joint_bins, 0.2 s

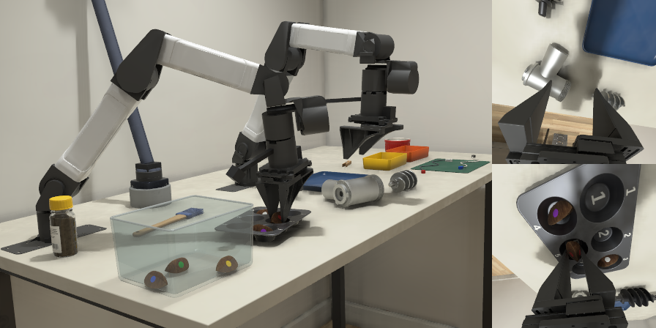R joints 38 39 71 64 82 -55, 411 -39 32, -1 17 -98, -100 -6 0, 23. L joints 1 28 73 82 89 2, 398 292 109, -6 -1 -100, -1 100 -1, 75. Camera 1039 -888 301, -63 76 -16, 77 63 -5

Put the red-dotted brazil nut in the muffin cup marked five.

128 128 133 123 128 129 74 128 128 128 128 128 128 255
